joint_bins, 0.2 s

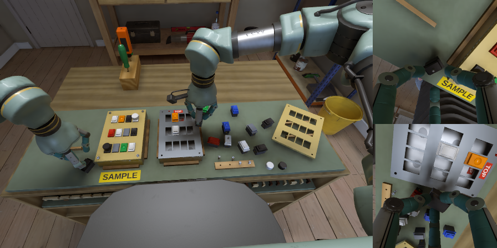R joints 102 22 -109 102 -107 87 -116, 475 -73 125, -2 0 -100, 97 -23 -1, 19, tips 0 -16 145, 16 8 146, -16 9 146. L joints 91 65 -101 129 -126 98 6, 374 303 94, 0 0 -100, 89 -46 1, 38, tips 0 27 147, 23 -13 146, -23 -14 147. Torso joints 329. Base. Head -4 52. Camera 100 -4 581, 61 -4 -79, -7 -100 0

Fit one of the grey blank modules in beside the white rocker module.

126 113 132 135 130 128 130 8 128 128 128 128 128 128 128 128 128 128 128 128 128 128 128 128 69 128 128 128 128 128 128 128 128 128 128 128 128 128 128 128
